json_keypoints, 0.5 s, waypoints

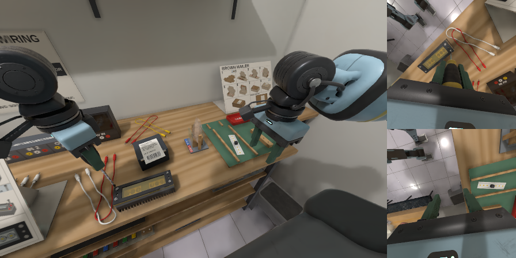R 354 -302 190, 0 0 -100, 100 -1 0, 55. L 468 129 205, 0 -1 -100, 80 59 -1, 29. Base. Head -21 39. Camera 194 -31 471, 72 -28 -63, -36 -93 0
{"right": {"points": [354.5, -303.0, 310.4, 316.4, -302.2, 190.5, 391.7, -302.7, 190.2]}, "left": {"points": [468.6, 130.2, 325.1, 487.8, 143.4, 204.9, 448.6, 114.4, 205.4]}, "base": [0.0, 0.0, 0.000], "head": [-0.368, 0.684]}

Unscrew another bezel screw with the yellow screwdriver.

{"right": {"points": [354.4, -302.9, 310.8, 316.3, -302.2, 190.9, 391.6, -302.6, 190.7]}, "left": {"points": [465.4, 127.6, 317.3, 473.2, 132.3, 197.2, 457.2, 120.4, 197.3]}}
